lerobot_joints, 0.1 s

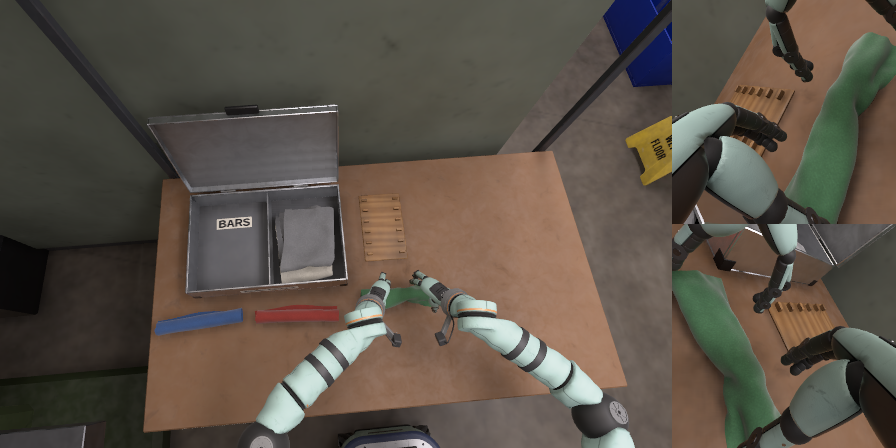R joints 72 34 -54 75 74 -72 46, 637 -62 911, 1 0 -100, 89 46 1, 76, tips 13 -5 105, 18 84 106, 4 83 106. L joints 85 37 -77 72 82 -56 49, 641 53 904, -1 0 -100, -89 46 0, 75, tips 12 4 104, 18 -83 105, 3 -83 105. Torso joints 236. Base. Camera 489 180 1891, 34 -4 -94, -9 -100 0
{"right_j1.pos": 72.0, "right_j2.pos": 33.9, "right_j3.pos": -53.5, "right_j4.pos": 75.3, "right_j5.pos": 73.8, "right_j6.pos": -72.1, "right_j7.pos": 45.5, "right_grip.pos": 94, "right_thumb_x.pos": 12.5, "right_thumb_y.pos": -5.0, "right_thumb_z.pos": 104.8, "right_index_x.pos": 17.9, "right_index_y.pos": 83.6, "right_index_z.pos": 105.6, "right_middle_x.pos": 3.5, "right_middle_y.pos": 83.3, "right_middle_z.pos": 105.7, "left_j1.pos": 85.0, "left_j2.pos": 37.3, "left_j3.pos": -77.2, "left_j4.pos": 72.2, "left_j5.pos": 82.2, "left_j6.pos": -56.2, "left_j7.pos": 48.5, "left_grip.pos": 93, "left_thumb_x.pos": 12.1, "left_thumb_y.pos": 4.4, "left_thumb_z.pos": 104.3, "left_index_x.pos": 17.7, "left_index_y.pos": -83.4, "left_index_z.pos": 105.2, "left_middle_x.pos": 3.1, "left_middle_y.pos": -82.9, "left_middle_z.pos": 105.3, "t1.pos": 235.8, "forward.pos": 0.0, "left.pos": 0.0, "turn_left.pos": 0.0}

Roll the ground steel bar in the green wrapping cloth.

{"right_j1.pos": 72.3, "right_j2.pos": 31.8, "right_j3.pos": -54.1, "right_j4.pos": 72.9, "right_j5.pos": 72.3, "right_j6.pos": -71.2, "right_j7.pos": 45.7, "right_grip.pos": 94, "right_thumb_x.pos": 12.6, "right_thumb_y.pos": -5.0, "right_thumb_z.pos": 104.9, "right_index_x.pos": 17.8, "right_index_y.pos": 83.6, "right_index_z.pos": 105.6, "right_middle_x.pos": 3.6, "right_middle_y.pos": 83.5, "right_middle_z.pos": 105.7, "left_j1.pos": 84.8, "left_j2.pos": 36.9, "left_j3.pos": -77.3, "left_j4.pos": 71.6, "left_j5.pos": 81.9, "left_j6.pos": -55.7, "left_j7.pos": 48.3, "left_grip.pos": 92, "left_thumb_x.pos": 12.2, "left_thumb_y.pos": 4.4, "left_thumb_z.pos": 104.3, "left_index_x.pos": 17.7, "left_index_y.pos": -83.5, "left_index_z.pos": 105.2, "left_middle_x.pos": 3.1, "left_middle_y.pos": -83.1, "left_middle_z.pos": 105.3, "t1.pos": 235.9, "forward.pos": -0.2, "left.pos": -0.1, "turn_left.pos": 0.0}
